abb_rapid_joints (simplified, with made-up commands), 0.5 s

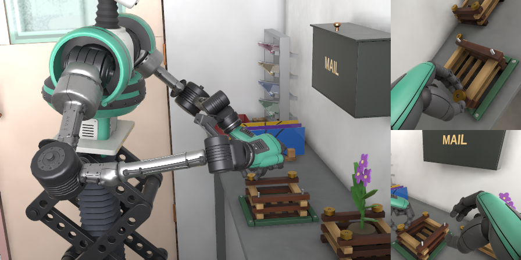R joints -6 54 18 104 118 -59 -30, 454 -297 212, 7 70 -71, 84 34 43, 32, tips 15 23 125, 24 71 126, 6 70 125, -10 40 66, -22 39 59. L joints 49 18 -70 109 15 -85 58, 432 -66 88, 0 1 -100, -96 28 0, 19, tips 15 -30 124, 24 -63 125, 6 -64 126, -10 -40 65, -21 -40 58. Torso joints 249. Base. Camera 402 -1432 641, -8 95 -29, 100 8 -4
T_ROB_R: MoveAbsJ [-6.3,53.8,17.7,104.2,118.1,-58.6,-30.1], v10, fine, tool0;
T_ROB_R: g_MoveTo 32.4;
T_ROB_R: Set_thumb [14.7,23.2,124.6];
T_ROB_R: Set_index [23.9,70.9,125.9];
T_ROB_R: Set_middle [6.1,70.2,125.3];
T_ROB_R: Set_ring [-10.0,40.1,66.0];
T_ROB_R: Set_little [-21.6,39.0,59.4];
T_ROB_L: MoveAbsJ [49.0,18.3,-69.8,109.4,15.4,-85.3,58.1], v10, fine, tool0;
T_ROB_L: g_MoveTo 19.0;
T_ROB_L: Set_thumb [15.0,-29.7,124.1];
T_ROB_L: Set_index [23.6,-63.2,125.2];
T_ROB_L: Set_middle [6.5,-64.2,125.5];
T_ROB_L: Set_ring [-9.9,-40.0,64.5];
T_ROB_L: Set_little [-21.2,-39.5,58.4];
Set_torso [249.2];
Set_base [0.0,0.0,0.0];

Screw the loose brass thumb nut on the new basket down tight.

T_ROB_R: g_MoveTo 32.6;
T_ROB_R: Set_thumb [14.8,23.2,124.6];
T_ROB_R: Set_index [23.9,71.1,125.9];
T_ROB_R: Set_middle [6.0,69.8,125.3];
T_ROB_R: Set_ring [-10.0,40.0,65.3];
T_ROB_R: Set_little [-21.3,38.9,59.5];
T_ROB_L: MoveAbsJ [54.6,26.5,-70.0,107.3,41.8,-64.1,19.8], v80, fine, tool0;
T_ROB_L: g_MoveTo 4.0;
T_ROB_L: Set_thumb [15.3,-37.8,122.0];
T_ROB_L: Set_index [23.1,-59.1,124.5];
T_ROB_L: Set_middle [6.4,-59.2,124.0];
T_ROB_L: Set_ring [-9.8,-39.9,59.0];
T_ROB_L: Set_little [-20.9,-39.6,54.8];
Set_base [-0.1,-0.1,0.0];
